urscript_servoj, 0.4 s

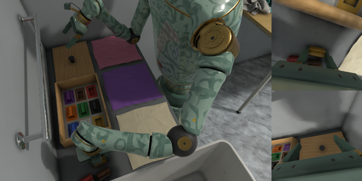R joints 28 3 0 131 143 118 142, 553 -252 177, 76 -1 -65, 0 -100 1, 110. L joints 61 41 -52 81 95 -116 -21, 562 322 19, -1 7 -100, -100 -1 1, 49. Torso joints 228. Base. Camera 503 583 782, -21 -55 -81, -94 35 -1
servoj([0.4822, 0.0549, 0.0031, 2.2877, 2.4884, 2.0609, 2.4775]) # right
rq_move(0) # right
servoj([1.0680, 0.7126, -0.9068, 1.4191, 1.6495, -2.0251, -0.3728]) # left
rq_move(141) # left
set_torso([0.228])
set_base([0.000, 0.000, 0.0000])

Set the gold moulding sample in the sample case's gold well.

servoj([0.4824, 0.0549, 0.0024, 2.2879, 2.4876, 2.0613, 2.4776]) # right
servoj([1.1561, 0.7746, -0.9160, 1.5294, 1.8429, -2.1410, -0.1594]) # left
rq_move(149) # left
set_base([0.000, 0.000, 0.0001])
